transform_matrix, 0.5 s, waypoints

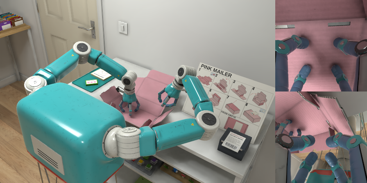R 470 -163 156, -18 41 -90, -96 -27 7, 26, tips 0 -22 121, 19 0 120, 0 18 120, -17 0 120. L 454 50 15, -1 -1 -100, 72 69 -1, 54, tips 0 33 123, 33 0 123, 0 -34 123, -34 0 123. Base. Camera -483 -709 968, 66 50 -56, 61 -80 1
right matrix: 0.212 -0.961 -0.175 0.470 -0.874 -0.267 0.406 -0.163 -0.437 0.067 -0.897 0.156; gripper: 0.026; thumb: 0.000 -0.022 0.121; index: 0.019 0.000 0.120; middle: 0.000 0.018 0.120; ring: -0.017 0.000 0.120
left matrix: -0.690 0.724 -0.007 0.454 0.724 0.690 -0.008 0.050 -0.001 -0.010 -1.000 0.015; gripper: 0.054; thumb: 0.000 0.033 0.123; index: 0.033 0.000 0.123; middle: 0.000 -0.034 0.123; ring: -0.034 0.000 0.123
base: 0.000 0.000 0.000

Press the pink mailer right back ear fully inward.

right matrix: -0.388 -0.856 -0.341 0.531 -0.917 0.320 0.240 -0.139 -0.096 0.406 -0.909 0.105; gripper: 0.017; thumb: 0.000 -0.018 0.121; index: 0.016 0.000 0.120; middle: 0.000 0.016 0.120; ring: -0.015 0.000 0.120
left matrix: -0.689 0.725 -0.016 0.453 0.725 0.689 -0.009 0.050 0.005 -0.018 -1.000 0.008; gripper: 0.055; thumb: 0.000 0.034 0.124; index: 0.036 0.000 0.124; ring: -0.038 0.000 0.124
